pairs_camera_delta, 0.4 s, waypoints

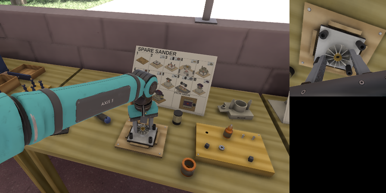R -8 134 712, 0 80 61, -96 16 -22, 54. Camera 1434, 1 -80 -60

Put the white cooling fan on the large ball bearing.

position x=+0 y=+13 z=+8 rotation rx=+0.1 ry=+0.0 rz=+0.0 grip=-10
